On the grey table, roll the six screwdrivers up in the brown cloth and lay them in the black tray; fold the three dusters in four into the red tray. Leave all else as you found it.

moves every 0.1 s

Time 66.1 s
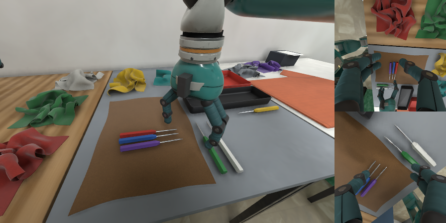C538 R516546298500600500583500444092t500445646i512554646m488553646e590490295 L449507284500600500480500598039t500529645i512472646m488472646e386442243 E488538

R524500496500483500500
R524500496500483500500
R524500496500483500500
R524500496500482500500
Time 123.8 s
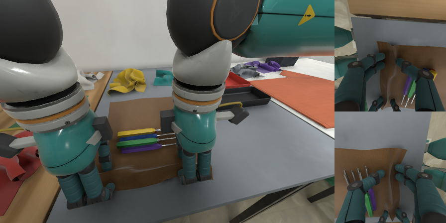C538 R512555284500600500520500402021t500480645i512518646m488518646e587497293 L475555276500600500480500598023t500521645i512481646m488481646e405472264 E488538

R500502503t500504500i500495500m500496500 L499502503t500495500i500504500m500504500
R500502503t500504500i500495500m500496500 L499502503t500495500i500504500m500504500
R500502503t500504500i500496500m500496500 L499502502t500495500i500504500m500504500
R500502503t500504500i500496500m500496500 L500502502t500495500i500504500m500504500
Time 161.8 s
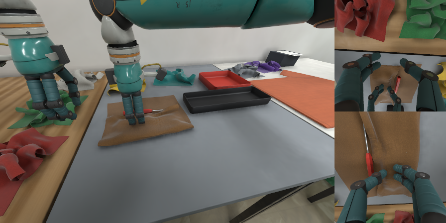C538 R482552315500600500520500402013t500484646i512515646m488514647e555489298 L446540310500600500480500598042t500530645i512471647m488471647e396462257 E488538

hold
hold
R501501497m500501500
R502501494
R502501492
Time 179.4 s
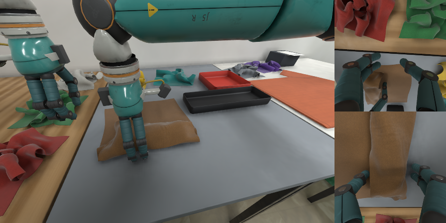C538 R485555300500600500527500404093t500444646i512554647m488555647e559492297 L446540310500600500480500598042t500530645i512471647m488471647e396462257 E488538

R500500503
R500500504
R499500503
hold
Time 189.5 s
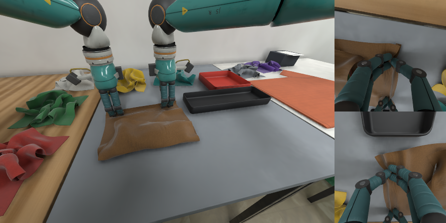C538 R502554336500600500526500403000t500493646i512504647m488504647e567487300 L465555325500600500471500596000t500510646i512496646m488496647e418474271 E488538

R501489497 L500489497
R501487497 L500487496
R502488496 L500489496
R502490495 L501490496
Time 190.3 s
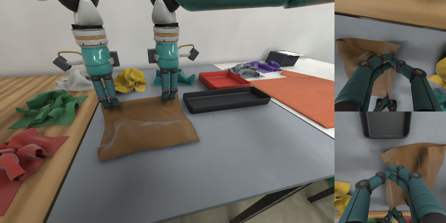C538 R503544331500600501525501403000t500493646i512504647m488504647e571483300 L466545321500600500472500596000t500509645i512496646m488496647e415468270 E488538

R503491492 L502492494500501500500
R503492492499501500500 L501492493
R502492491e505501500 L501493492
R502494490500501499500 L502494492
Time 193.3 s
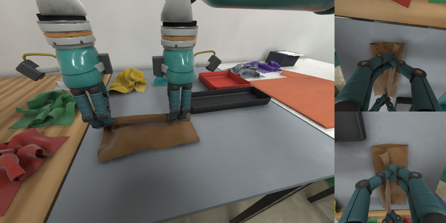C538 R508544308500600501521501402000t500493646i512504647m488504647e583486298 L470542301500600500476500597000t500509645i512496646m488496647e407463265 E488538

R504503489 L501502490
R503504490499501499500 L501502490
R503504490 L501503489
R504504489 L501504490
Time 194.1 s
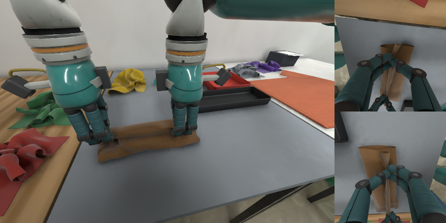C538 R510547299500600500520500402000t500493646i512504647m488504647e585489296 L472545293500600500476500597000t500509645i512496646m488496647e405465264 E488538

R503506491 L500506491
R504506492 L500506492
R504506493 L500506494
R503506494 L500505495
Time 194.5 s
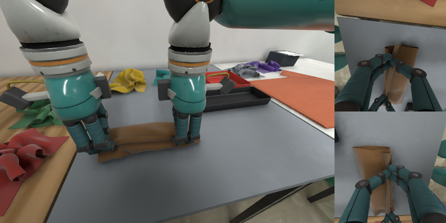C538 R511550295500600500520500402000t500492646i512504647m488504647e586491296 L472548289500600500476500597000t500509645i512496646m488496647e405466264 E488538

R502505496 L500504496
R502503498 L499503497
hold
hold
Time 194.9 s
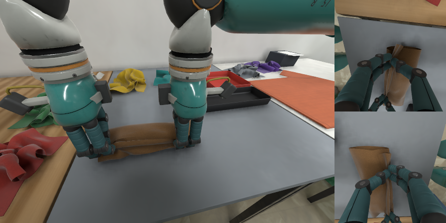C538 R511551294500600500520500402000t500492646i512504647m488504647e586492295 L473548288501600500476500597000t500509645i512496646m488496647e405467264 E488538

hold
hold
R501501498 L499501498
R501502496 L500502497
R502503496 L500502496
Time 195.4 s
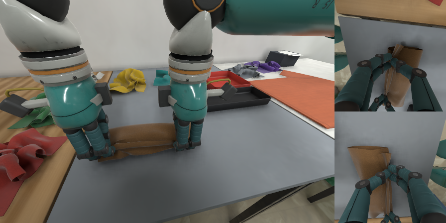C538 R511551293500600500520500402000t500492646i512504647m488503647e586492295 L473549287500600500476500597000t500509645i512496646m488496647e405468264 E488538

R502502496 L501502496
R501502496 L501502496
R501502496 L500502495
R501502496 L500502495
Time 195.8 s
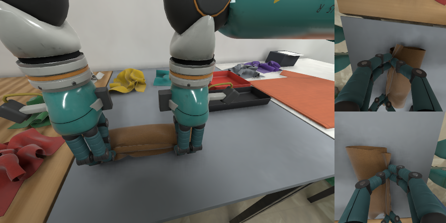C538 R512552291500600500520500402000t500492646i512504647m488503647e587493295 L473550285500600500476500597000t500509645i512496646m488496647e405468264 E488538

R501502495 L500502496
R501502495 L501502495
R502502496 L501502495
R502502496 L501502495
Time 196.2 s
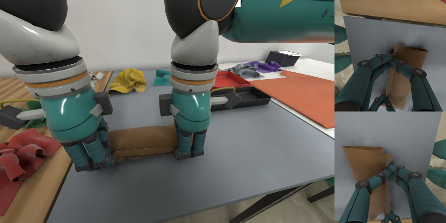C538 R512553289500600500520500402000t500492646i512504647m488503647e587493294 L474551283500600500476500597000t500509645i512496646m488496647e405469264 E488538

R501501497 L500502496500501500500
R501501498
L500501499
hold
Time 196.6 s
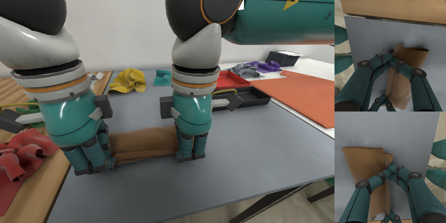C538 R512553289500600500520500402000t500493646i512504647m488503647e587494294 L474551283500600500477500597000t500509645i512496646m488496647e405469264 E488538

hold
R500500499t500513494 L499500499t500487494m500510495
R500501498t500506496i500497497m500497497 L500501498t500493496i500503498m500504497
R501501498t500493499i500510499m500510499 L500502497t500505499i500491500m500491499
R501501498t500485500i500518500m500518500 L500502497t500514500i500483500m500483500
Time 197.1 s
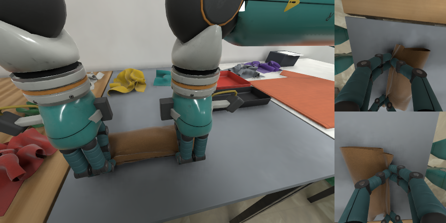C538 R512554288500600500520500402000t500492645i512504646m488504646e587494294 L474552282500600500477500597000t500509645i512495646m488495647e405470264 E488538

R501501497t500483501i500519501m500519501 L500501497t500516501i500482500m500481500
R500501497t500489501i500512501m500513501 L501501498t500511501i500488501m500488501
R500501498m500505500 L501502498t500504500m500495500
R500501498 L501502497
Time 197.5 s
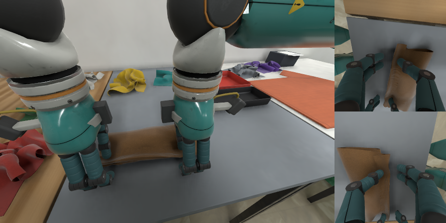C538 R513554287500600500520500402029t500476646i512522647m488523647e587495294 L474553281500600500477500597030t500524645i512478647m488478647e405470264 E488538

R500501497 L501502497
R501500497 L501502498
hold
R500500500 L500500499
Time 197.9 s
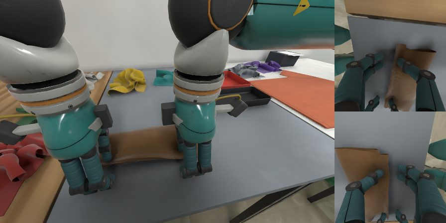C538 R513554286500600500520500402030t500476646i512523647m488523646e587495294 L475553280500600500477500597030t500524645i512477647m488477647e405471264 E488538

hold
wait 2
R500500498 L501501498
R501500495 L501501495
R502501493 L501502492e501499501
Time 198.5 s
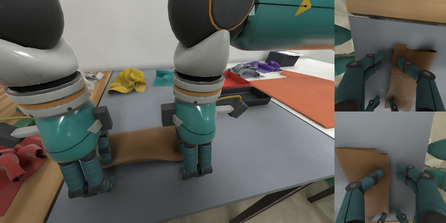C538 R513554285500600500520500402030t500476646i512523647m488523646e587495293 L475553279500600500477500597030t500524645i512477647m488477647e405471264 E488538

R502501491 L502502490
R502501490 L502502490
R502500490 L502501489499500500500
R502500490 L502501489
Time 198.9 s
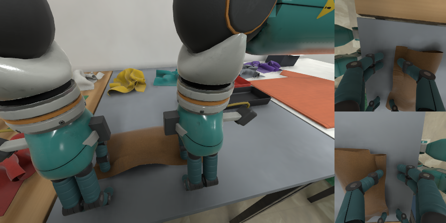C538 R514554281500600500520500402030t500476646i512523647m488523646e588496293 L475554274500600500476500597030t500524645i512477647m488477647e405471264 E488538

R502499491 L502500490
R502497493 L501497493
R502494496 L500494496
R502491499 L499491498
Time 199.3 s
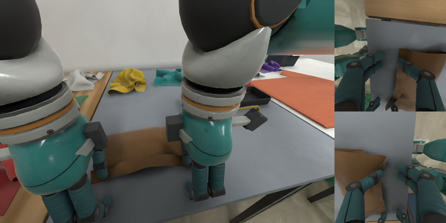C538 R515553278500600500520500402030t500476646i512523647m488523646e588496293 L476553271500600500477500597030t500524645i512477647m488477647e405471264 E488538

R502489501 L497489500
R501489502 L497489501
R501489502 L497490501
R502491503 L496491502
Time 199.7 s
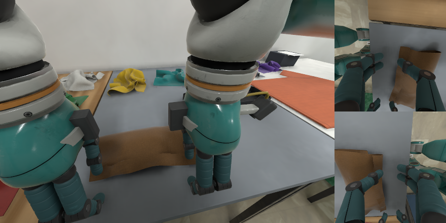C538 R515548278500600500520500402030t500476646i512523647m488523646e589494294 L475548271500600500477500597030t500524645i512477647m488477647e403468263 E488538

R502492505 L495492504
R502493508 L494493505
R502494509 L494494507
R502494509 L493494507
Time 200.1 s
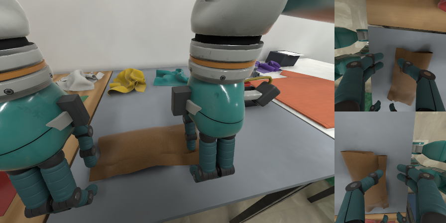C538 R516545281500600500520500402030t500476646i512523647m488523646e590491294 L473545273500600500477501597030t500524645i512477647m488477647e401466261 E488538

R502494509 L493494507
R502494510 L493494506
R503494509 L493494506500501500500
R503494509 L494494507
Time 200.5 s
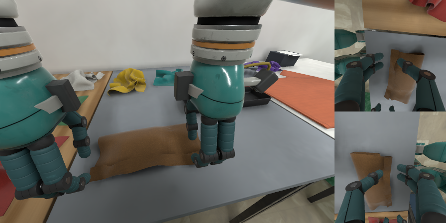C538 R517543285500600500520500402030t500476646i512523647m488523646e592489295 L470543275500600499477501597030t500524645i512477647m488477647e399463260 E488538

R502494509 L494494507
R502494509 L493494507
R502494509 L493494507e497491497
R503494510 L494494507
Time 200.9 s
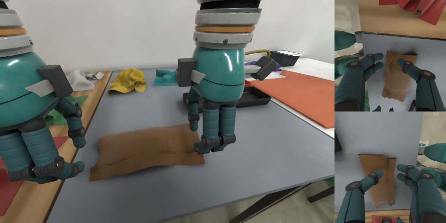C538 R518540289500600500520500402030t500476646i512523647m488523646e593486295 L466540279500600499477501597030t500524645i512477647m488477647e397460258 E488538

R503494509 L494494506
R502496507 L494496505
R501496506 L495496504
R501497505 L497497503
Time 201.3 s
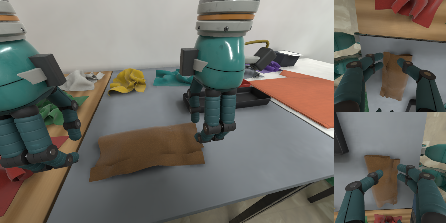C538 R519538292500600500520500402030t500476646i512523647m488523646e594485295 L464538281500600499477501597030t500524645i512477647m488477647e396459257 E488538

R501498503 L498498503
hold
hold
hold
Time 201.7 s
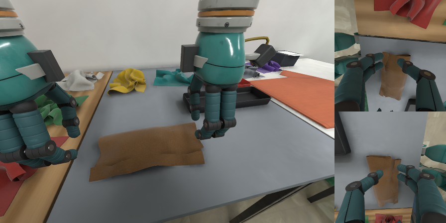C538 R520537293500600500520500402030t500476646i512523647m488523646e594484295 L463537282500600499477501597030t500524645i512477647m488477647e396458257 E488538

R493502501t500492500i500508500m500508500 L494499502500501500500
R484504503t500484500i500517500m500517500 L488498504
R474506505t500482500i500519500m500519500 L481498506
R468507506 L477497508
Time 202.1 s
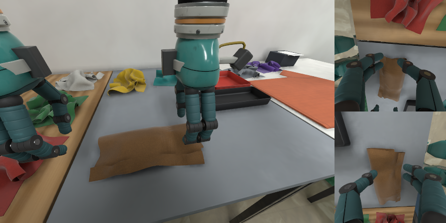C538 R511539295500600500520500402062t500460646i512539647m488539647e588486297 L457536284500600499478501598030t500524645i512477647m488477647e393457254 E488538

R466508505 L474496509
R466508505 L474496509501501500500
R466509506 L474496509
R467509506 L475496509
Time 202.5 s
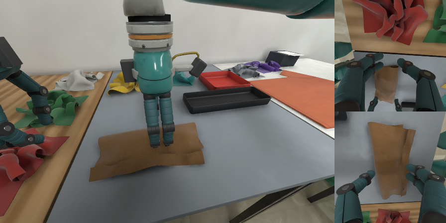C538 R496543297501600499520499402069t500456646i512543647m488543646e573488299 L446534288500600500479500598030t500524645i512477647m488477647e387456247 E488538

R471507505 L479497508
R477505504 L483498507
R484504503 L488498505
R489503502 L492499503
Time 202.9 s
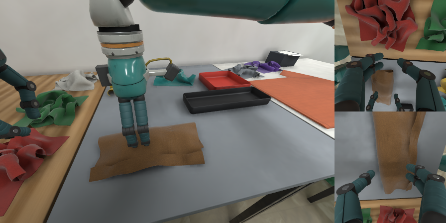C538 R488545299501600500520500402069t500456646i512543647m488543646e563489299 L440534290500600500479500598030t500524645i512477647m488477647e384455243 E488538

L496500501
R498500500
L500500500
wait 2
R501503500
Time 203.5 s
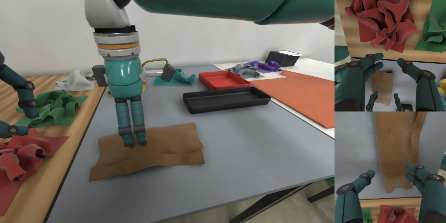C538 R486545299500600500520500402069t500456646i512543647m488543646e561489298 L438533291500600500479500598030t500524645i512477647m488477647e384455243 E488538

R501506500
R500509500
R500512500
R500513500
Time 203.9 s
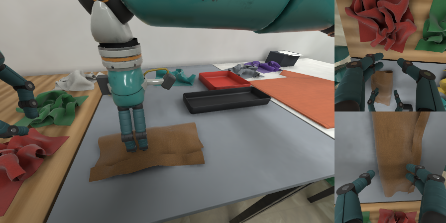C538 R487550299500600500520500402069t500456646i512543647m488543646e561491298 L438534291500600500479500598030t500524645i512477647m488477647e384455243 E488538

R500512500
R500510499
R500509499
R500506500
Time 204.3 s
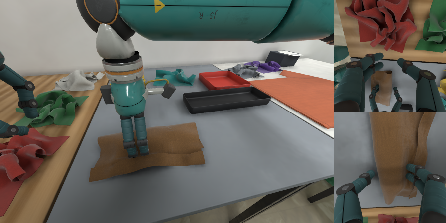C538 R486554299500600500520500402069t500456646i512543647m488543646e561493297 L438533291500600500479500598030t500524645i512477647m488477647e384455243 E488538

R500504500
R500503500
hold
R500501501
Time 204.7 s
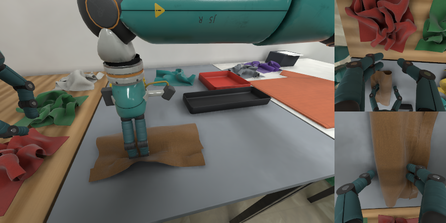C538 R486555299500600499520499402070t500456646i512544647m488543646e561494297 L438534291500600500479500598030t500524645i512477647m488477647e384455243 E488538

Ri500499500
Rt500504500i500496500m500496501
R500501500t500505500i500495500m500495501
R500501499i500495500m500495500
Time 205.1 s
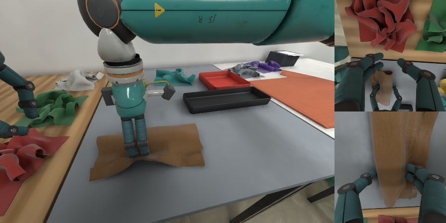C538 R486555299500600499520499402063t500460646i512541647m488540647e561494297 L438534291500600500479500598030t500524645i512477647m488477647e384455243 E488538

R500501498t500505500i500495500m500495500
R501501498t500505500i500495500m500495500
R501501498t500505500i500495500m500495500
R501501498t500505500i500495500m500495500
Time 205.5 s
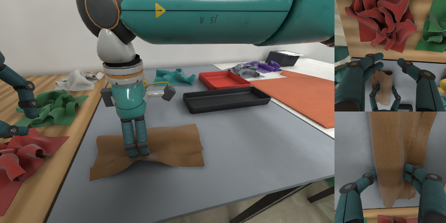C538 R487555298500600500520499402055t500464646i512537647m488536647e561494297 L438534291500600500479500598030t500524645i512477647m488477647e384455243 E488538

R501501498t500506500i500495500m500495500
R501502498t500506500i500495500m500495500
R500501498t500506499i500495500m500495500
R500501498t500506499i500495500m500495500
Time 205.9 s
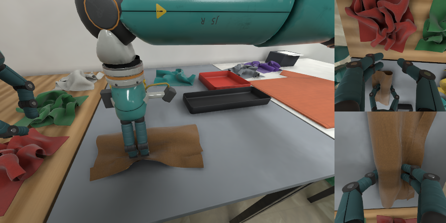C538 R487555297500600500520500402044t500470646i512532647m488531647e562494297 L438533291500600500479500598030t500524645i512477647m488477647e384455243 E488538

Rt500506500i500495500m500495500
Rt500505500i500495500m500495500
Rt500505500i500495500m500495500
Rt500501500i500495500m500495500
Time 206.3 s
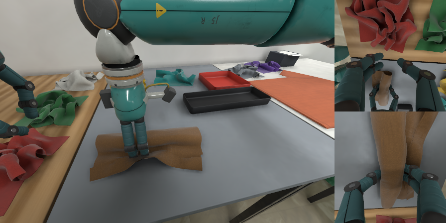C538 R487555297500600500520499402040t500472646i512530647m488529647e562494297 L438533291500600500479500598030t500524645i512477647m488477647e384455243 E488538

Ri500494500m500494500
Rt500501499
Ri500494500m500494500
Ri500494499m500493499
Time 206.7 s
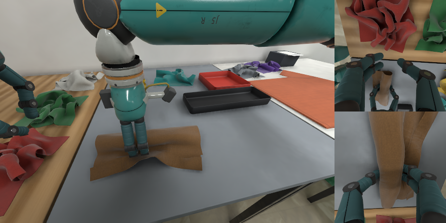C538 R487555297500600500520499402040t500469646i512527647m488527647e562494297 L438534291500600500479500598030t500524645i512477647m488477647e384455243 E488538

Rt500502499i500494499m500493499
Rt500502499i500494499m500498499
Rt500502499
R501502500t500501500i500495500
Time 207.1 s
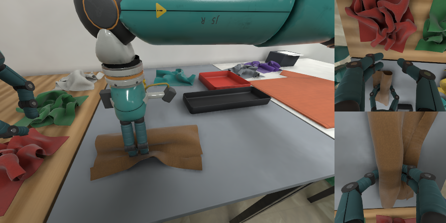C538 R487555297500600500520500402040t500468646i512525647m488526647e562494297 L438534291500600500479500598030t500524645i512477647m488477647e384455243 E488538

Rt500505499i500497499m500496499
Rt500512497i500492498m500490498
Rt500519495i500487496m500486496
R500502501t500519495i500486496m500485496
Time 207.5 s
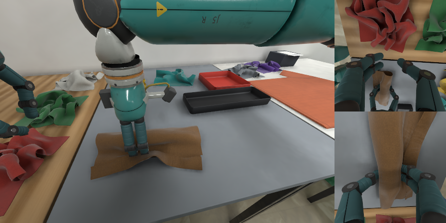C538 R487554297500600500520500402034t500472645i512523646m488523646e562494297 L438533291500600500479500598030t500524645i512477647m488477647e384455243 E488538

hold
Rt500511497i500491498m500491498
Rt500506499i500494499m500494499
Rt500503500i500496500m500497500
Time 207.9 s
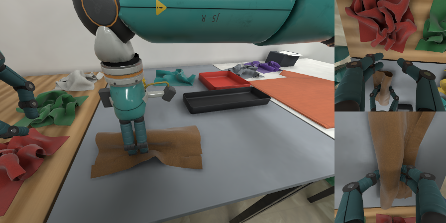C538 R483555294500600500520500402033t500472645i512523646m488522646e558496294 L434535288500600500479500598030t500524645i512477647m488477647e380456241 E488538

hold
Ri500496500
R501505501500500500500t500505499
hold
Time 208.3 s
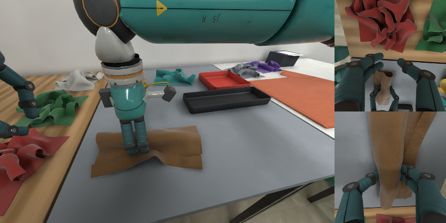C538 R487554297500600500521500402035t500471645i512524646m488523646e562494297 L438534291500600500479500598030t500524645i512477647m488477647e384455243 E488538

R501504500
hold
hold
hold
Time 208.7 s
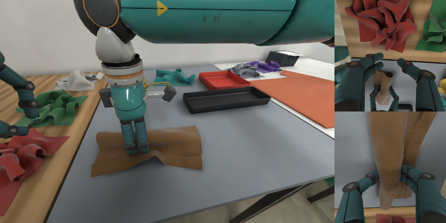C538 R487554297500600500521500402035t500471645i512524646m488523646e562494297 L438534291500600500479500598030t500524645i512477647m488477647e384455243 E488538

hold
hold
hold
hold
hold
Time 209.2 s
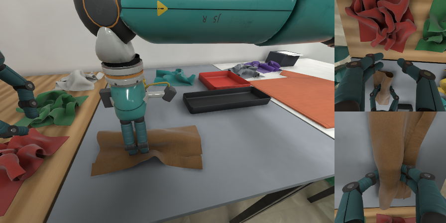C538 R487554297500600500521500402035t500471645i512524646m488523646e562494297 L438533291500600500479500598030t500524645i512477647m488477647e384455243 E488538

hold
hold
hold
hold
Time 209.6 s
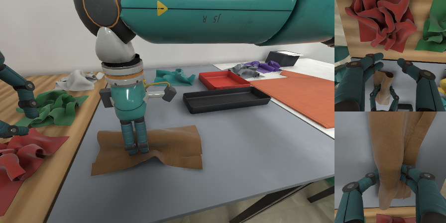C538 R487554297500600500521500402035t500471645i512524646m488523646e562494297 L438533291500600500479500598030t500524645i512477647m488477647e384455243 E488538

hold
R501502500
R501500500
R500496501
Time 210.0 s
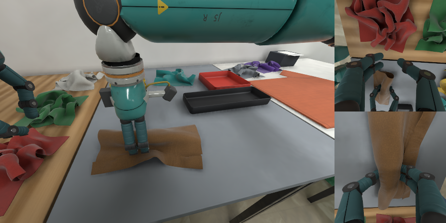C538 R487554297500600500520500402035t500471645i512523646m488523646e562494297 L438534291500600500479500598030t500524645i512477647m488477647e384455243 E488538

R500493501m500496499
R500490501t500505499i500496499m500496499
R501490500t500505499i500495499m500496499
R501490500t500505499i500495499m500496499
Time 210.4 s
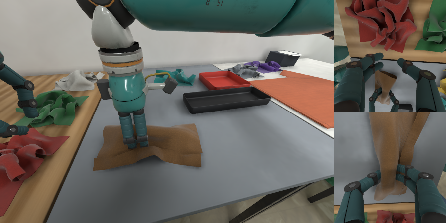C538 R487550297500600500520500402024t500477644i512519646m488518645e562492298 L438533291500600500479500598030t500524645i512477647m488477647e384455243 E488538

R500491500t500505499i500495499m500496499
R500491501t500505499i500495499m500495499
R500491501t500506499i500495499m500495499
R500490500t500506499i500495499m500494499
